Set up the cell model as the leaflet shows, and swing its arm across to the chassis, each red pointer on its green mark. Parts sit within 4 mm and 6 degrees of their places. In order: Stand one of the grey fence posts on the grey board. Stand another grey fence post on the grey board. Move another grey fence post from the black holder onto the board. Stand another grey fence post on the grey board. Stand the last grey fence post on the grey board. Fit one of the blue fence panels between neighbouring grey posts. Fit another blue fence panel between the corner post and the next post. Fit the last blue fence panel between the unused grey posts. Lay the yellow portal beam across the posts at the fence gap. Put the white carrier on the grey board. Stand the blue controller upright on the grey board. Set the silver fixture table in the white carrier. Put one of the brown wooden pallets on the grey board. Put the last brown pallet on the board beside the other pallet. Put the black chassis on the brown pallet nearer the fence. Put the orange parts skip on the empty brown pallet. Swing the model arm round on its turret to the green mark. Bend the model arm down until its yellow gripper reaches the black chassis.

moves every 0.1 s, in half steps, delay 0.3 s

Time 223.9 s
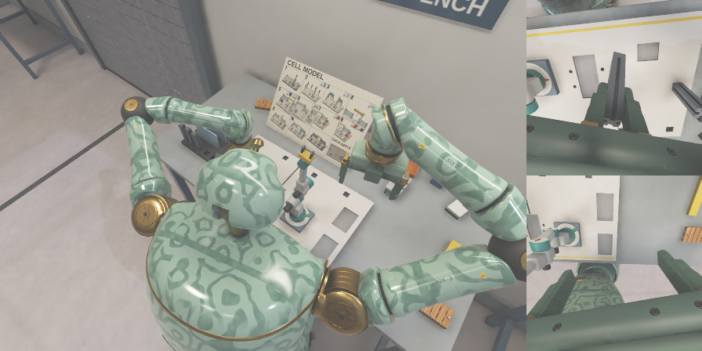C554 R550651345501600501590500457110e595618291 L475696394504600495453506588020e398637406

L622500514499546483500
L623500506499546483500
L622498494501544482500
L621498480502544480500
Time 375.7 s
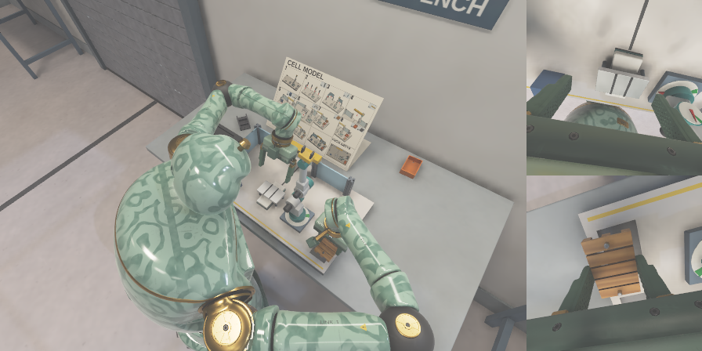C554 R535719337500600499426501567055e550649267 L493706397479594475576499435108e452666459

hold
R500500500
R498504501
R497508502
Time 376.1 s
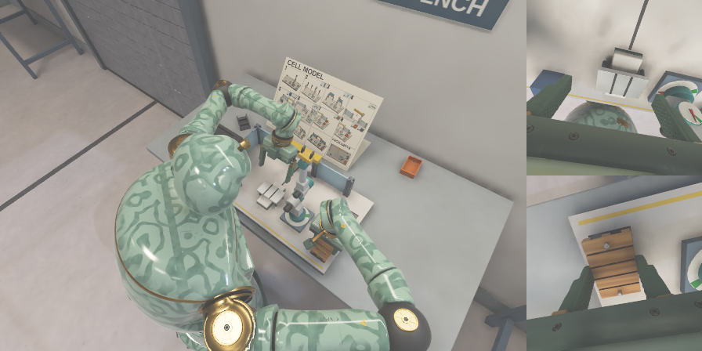C554 R533722337500600500424500564055e551651268 L494706397479594475576499435108e452666459

R497508502502500499500
R498508501
R498510501
R500510500
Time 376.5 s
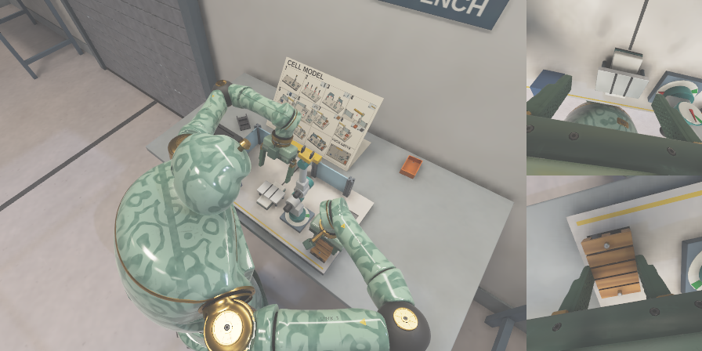C554 R533724338500600500424500565055e551651269 L494706397479594475576499435108e452666459

R499510498
R499512498
R500510500500502500500
hold
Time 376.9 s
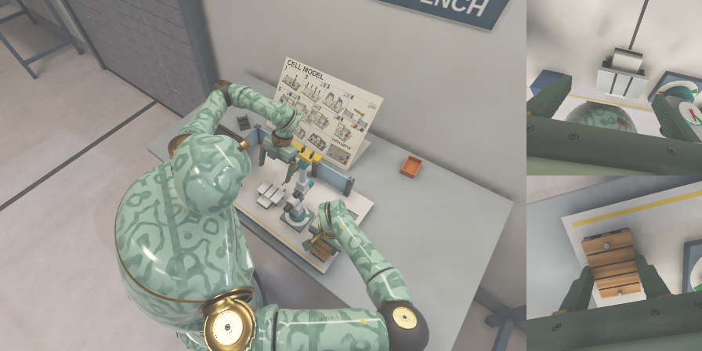C554 R533725338501600501424500565055e551653269 L494706397479594475576499435108e452666459

hold
R500502500500500500517
R500500500
hold
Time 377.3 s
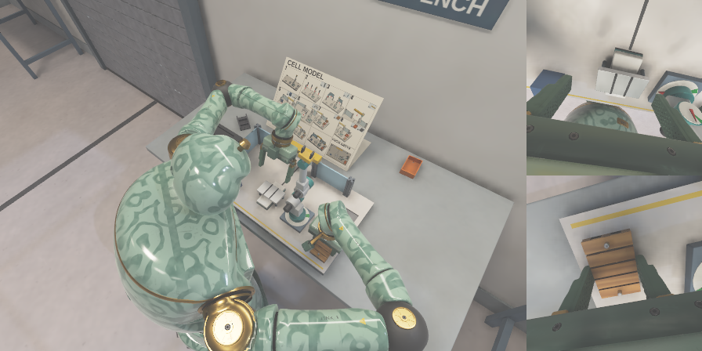C554 R533727338501600501424500565055e551654269 L493706397479594475576499435108e452666459

R499498498
hold
hold
hold
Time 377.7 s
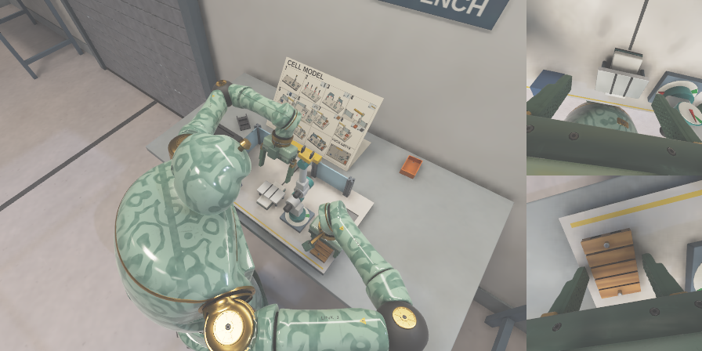C554 R533727338500600501424500565072e551654269 L494706397479594474576499435108e452666459

hold
R500474500 L498454520500480500470
R500450500 L497416545500460500500
R497444500 L492428575500454500500
R497452500 L489460600500454500500
R500472503 L488482615498454501500
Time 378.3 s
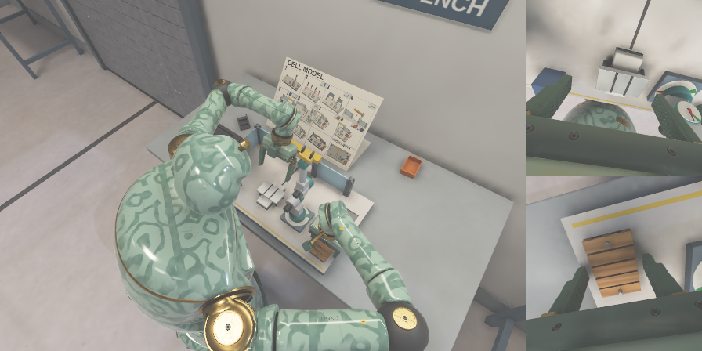C554 R533725338501600501424500565072e551652269 L494702399480594473580499440108e450663460

R500490500500500500500 L486496619500454503500
L486500619501454502500
L488500621503452500500
L488500621503454500500
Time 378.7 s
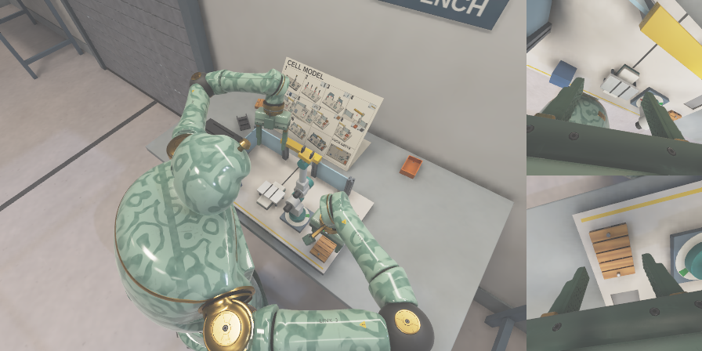C554 R533715338501600501424500565072e550647268 L492691419491594467596499471078e431658462

L488502621501454502500
L488502621501452502500
L488500621503454500500
L486500622503454500500
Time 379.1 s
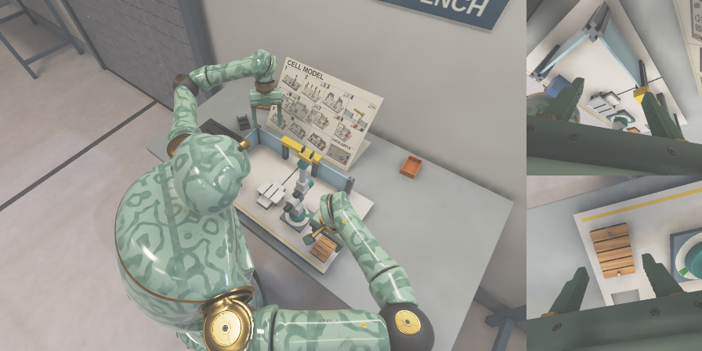C554 R533715338501600501424500565072e550647267 L489691445503594466600499506078e418658460

L486502622503452500500
L486502622503452500500
L486502622501454502500
L486506622503452500500
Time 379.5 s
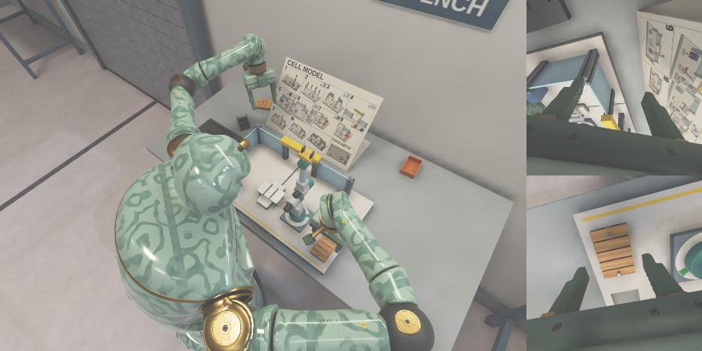C554 R533715338501600501424500565072e550647267 L487691472514594468592500540078e415658460

L490518617503452500500
L489548600503454500500
L491578580503454500500e532510503
L494602551504452502500
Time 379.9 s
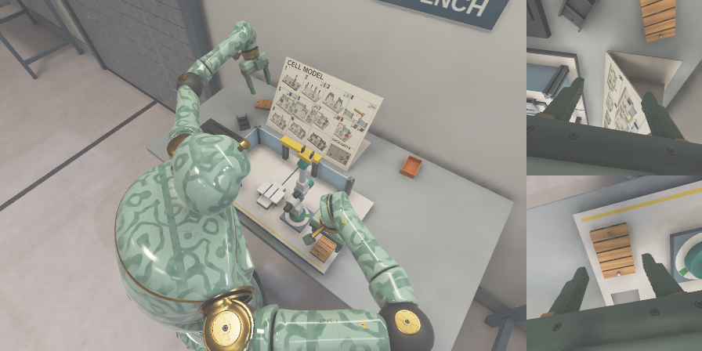C554 R533715338501600501424500565072e550647267 L484692499524594475571500570078e423658461

L497608525504454502500
L496590511503468500500
L496562505503484500500
L498534501503494500500
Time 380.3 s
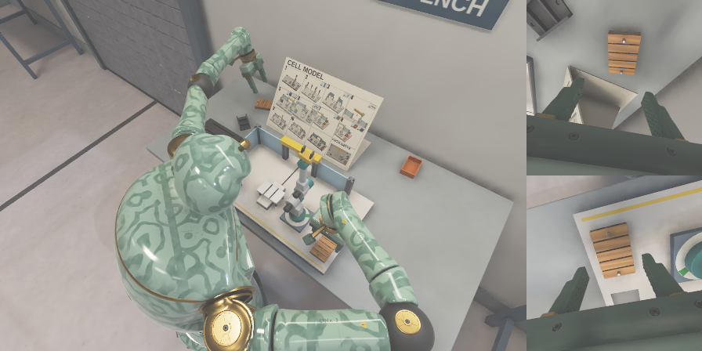C554 R533715338501600501424500565072e550647267 L483707516531594484543501590078e430661462

hold
hold
hold
L512504496
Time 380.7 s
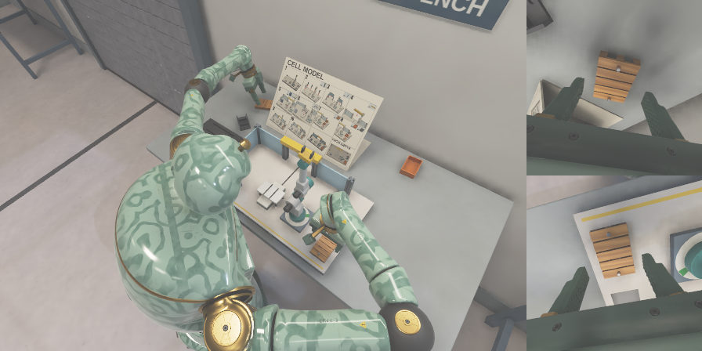C554 R533715338501600501424500565072e550647267 L483722517533594490528500596078e427665461

L521510491500500497500
L515522493
L503530498
L500526500
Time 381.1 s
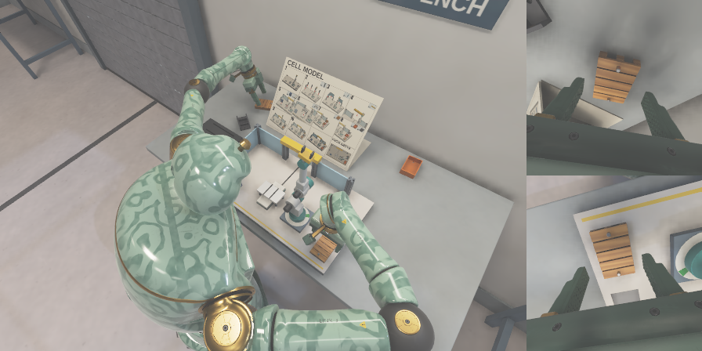C554 R533715338501600501424500565072e550647267 L484723517533594490528500596078e427665461

L500516500500500500466
L499508498
L499504498
L499502498
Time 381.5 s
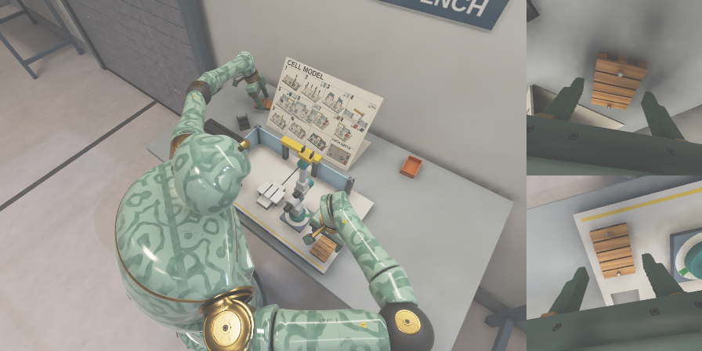C554 R533715338501600501424500565072e550647267 L486728517534594490528500596078e428667461

hold
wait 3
L500464500
L500428500
L499418498
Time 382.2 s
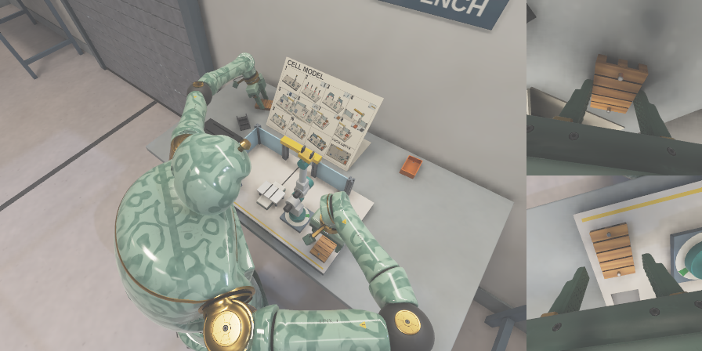C554 R533715338501600501424500565072e550647267 L486729516534594490528500596055e428667461

L499432498
L500462500
hold
hold
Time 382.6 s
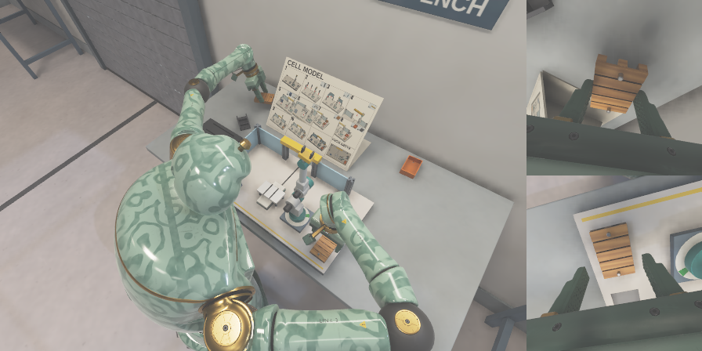C554 R533715338501600501424500565072e550647267 L486717516534594491528499596055e426664461

hold
L499498498 B500499501
B502494510
B506485527
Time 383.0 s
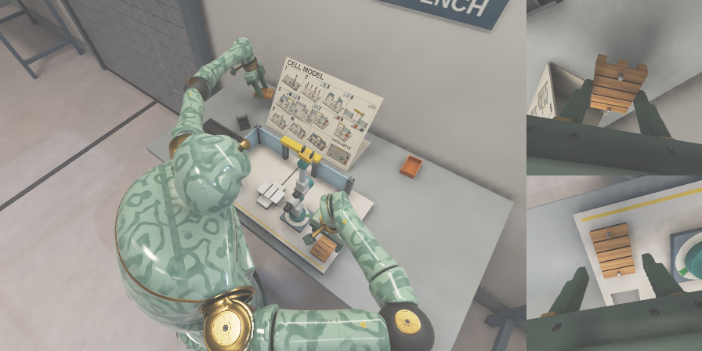C554 R533715338501600501424500565072e550647267 L486713516534594490528500596055e427663461

B510475543
B513469554
B514468557
B512470553
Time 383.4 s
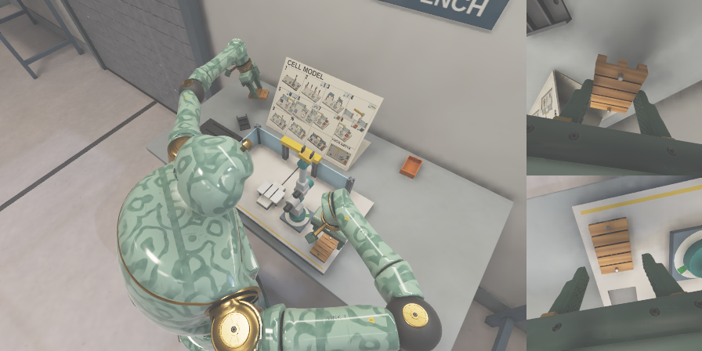C554 R535715340501600501420500560072e554647270 L477713516534594492523500597055e423663459

B510475543
B506484528
hold
hold
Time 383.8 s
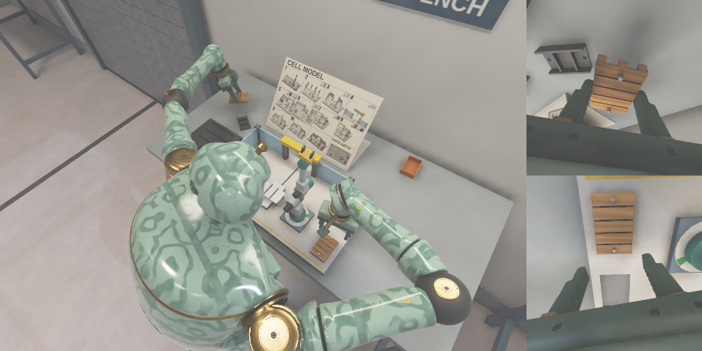C554 R540715347500600501412500547072e571647281 L455713511535594498506500600055e410663445

hold
hold
R509474460 L504446492500516500500
R518450422 L509398483500530500500
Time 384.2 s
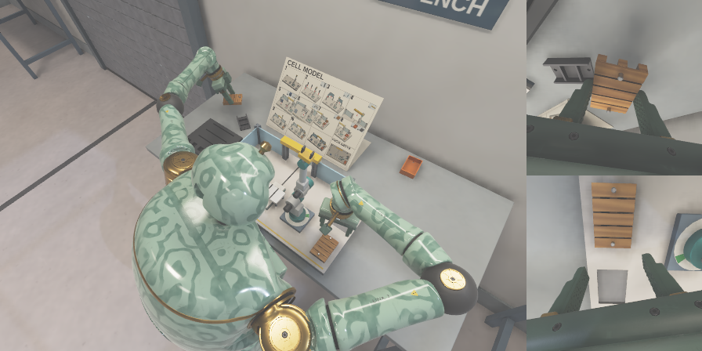C554 R540715348500600501410500544072e575647285 L450713509535594499503500600055e407663441

R522442407 L525392458500534500500
R522442407 L544414436500536500500
R521440410498500501500 L557450417498538501500
R521442413 L568478404497538500500
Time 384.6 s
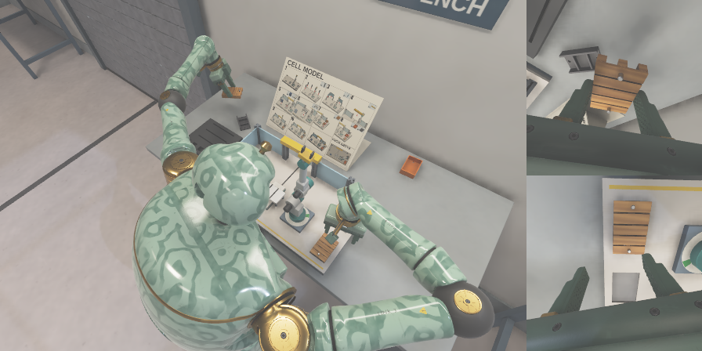C554 R544708337501600502410500544072e576643275 L452699506535594495518499598055e409660442

R518452422498500501500 L571492396497536500500
R512462437 L571496396497536500500
R506476465498500501500 L571498396499536498500
R501492489 L571498396499536498500
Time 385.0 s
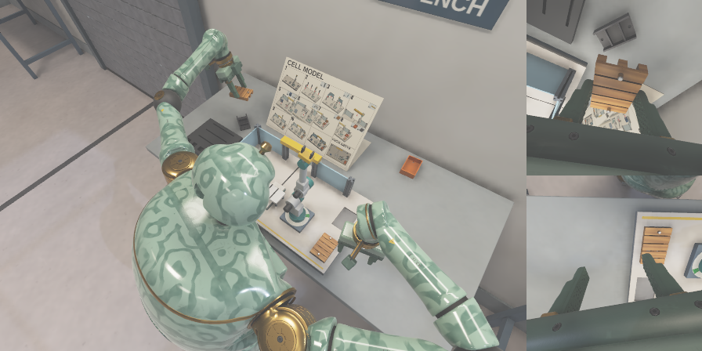C554 R548697320501600502410500544072e573639251 L463690491531594487541499591055e406658441

L571500396497538500500e523498507
L571500396497538500500
L570498398497536500500
L570498398497536500500
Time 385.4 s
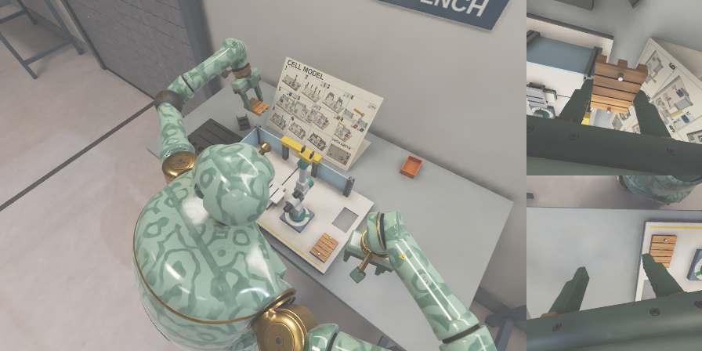C554 R550692312500600501410500544072e570638241 L481690465526594478567499575055e406659441

L570498398499536498500
L571498396499536498500
L570498398500536500500
L568500399500536500500
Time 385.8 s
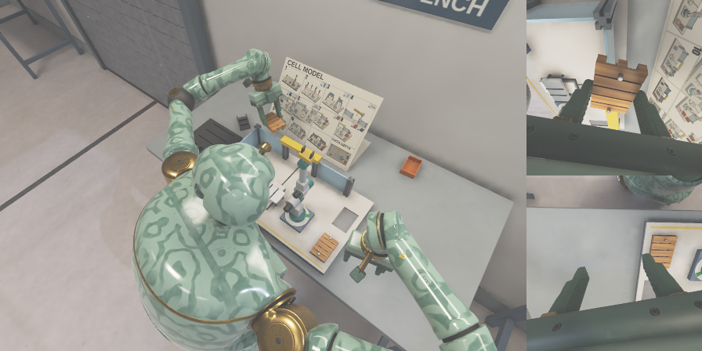C554 R550692312500600501410500544072e570638241 L496690443518594471585500553055e417659444

L568500399499536498500
L570498400499534498500
L570498400499534498500
L570498400499536498500
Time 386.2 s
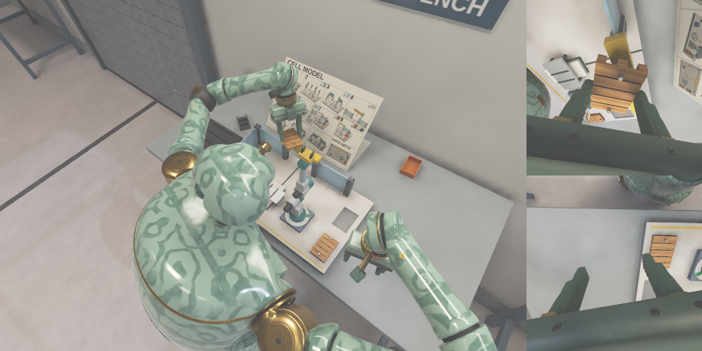C554 R550692312500600501410500544072e570638241 L512690420509594468596500528055e435660445

L568498402499536498500
L568498402500534500500
L570500400502534499500
L570500400500536497500
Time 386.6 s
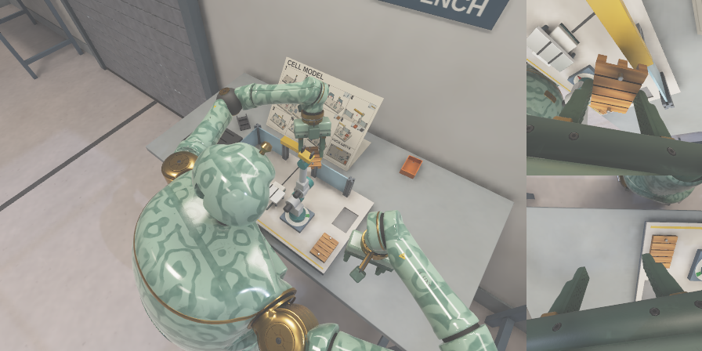C554 R550692312500600501410500544072e570638241 L528690398500594466600500501055e459660440

L569504403499534498500
L566516406499534498500
L557544417500536497500
L545576437500534497500
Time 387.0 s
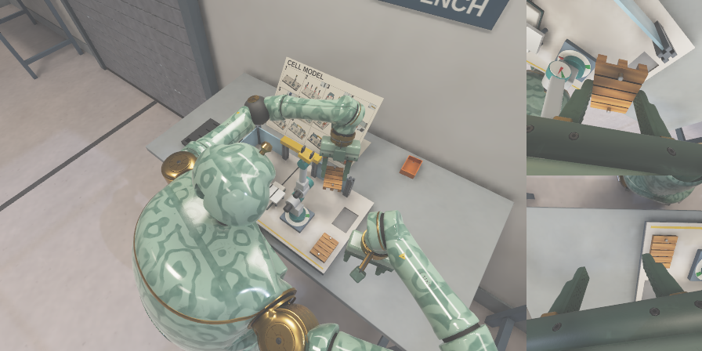C554 R551692312500600501410500544072e570638241 L543690377490594467596501473055e482658426

L525602463499534498500
L507612487500534497500
L500596500500524497500
L497570502500514500500
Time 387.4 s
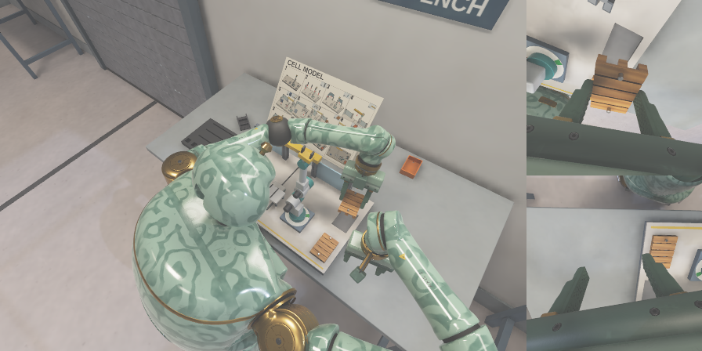C554 R551692312500600501410500544072e570638241 L555702360482594471586501448055e499663407

L498536504
hold
L498500501
hold
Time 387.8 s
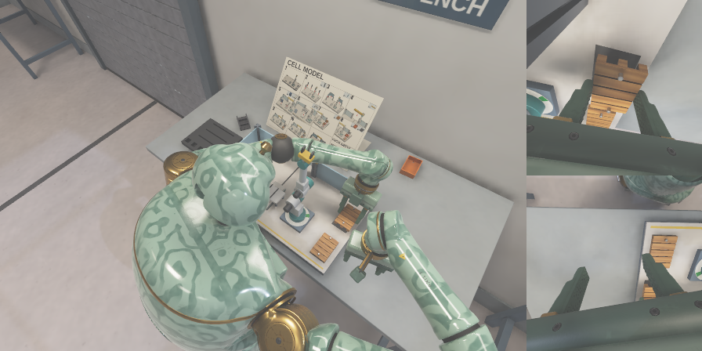C554 R551692312500600501410500544072e570638241 L555721360477594474576501435055e500676400

hold
hold
L497502500500500497500
L494504502
L494506505
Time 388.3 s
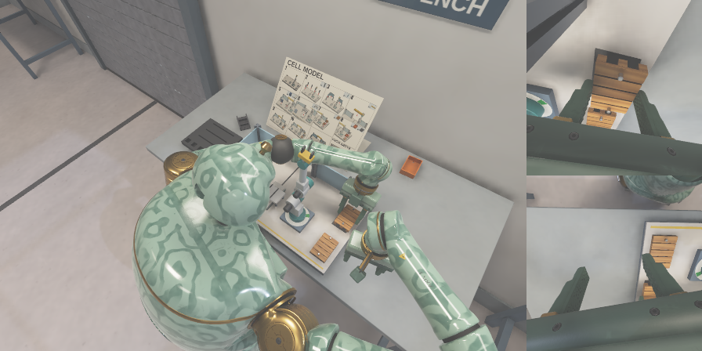C554 R551692312500600501410500544072e570638241 L555721360477594474576500435055e500677400

L495508504
L496508501
L497508500
L500510500
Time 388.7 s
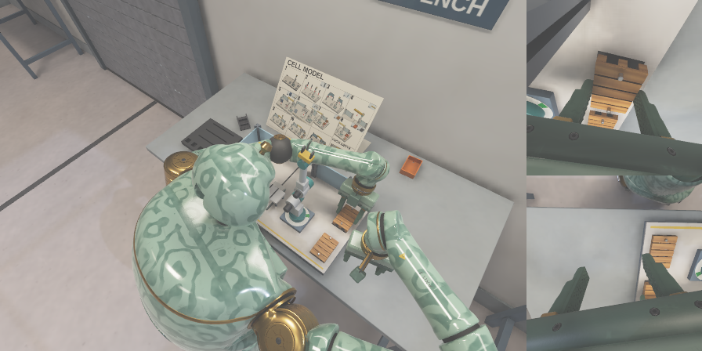C554 R550692312500600501410500544072e570638241 L554722361479594474576500435055e499679402

L500510500
L499510498
L497506500
hold
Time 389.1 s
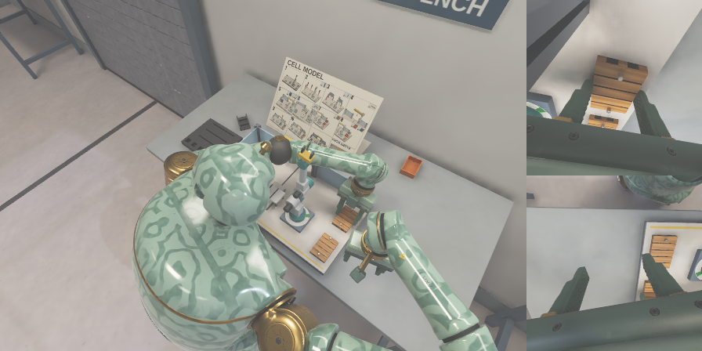C554 R550692312500600501410500544072e570638241 L554725361479594474576500435055e499680402

hold
L500504500502500499514
L500502500502500499510
L499498498
hold
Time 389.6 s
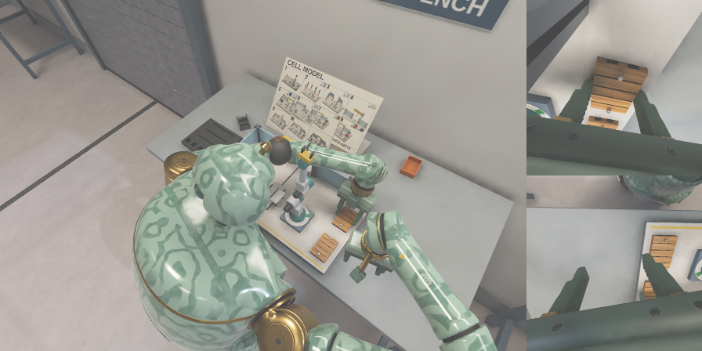C554 R550692312500600501410500544072e570638241 L554725361479594474576500435058e499681402

hold
hold
hold
hold
L500454500500498500500
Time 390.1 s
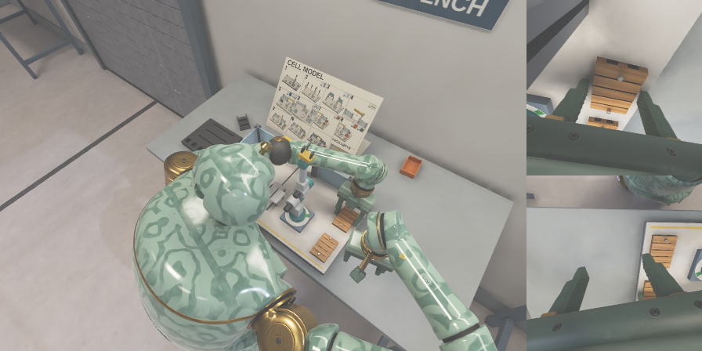C554 R551692312500600501410500544072e570638241 L554725360479594475576500435065e498681402

L501408502500494500505
L503386513500490500500
L505386529498486501500
L512410561498484501500
L518440595500482500500
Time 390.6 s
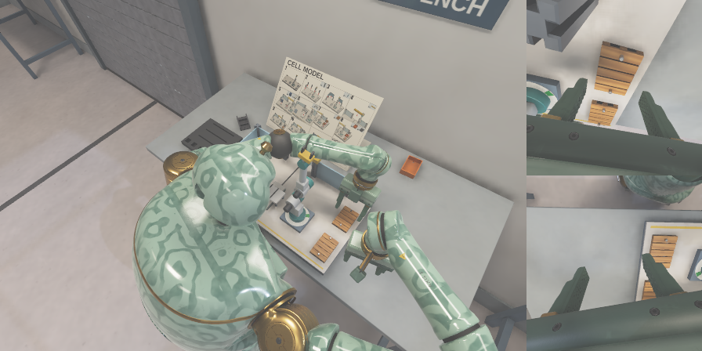C554 R551692312500600501410500544072e570638241 L554712361480595474578499438070e499674403

L511470615500482500500
L496490622500484500500
L472498618500484500500
L449498610500484500500
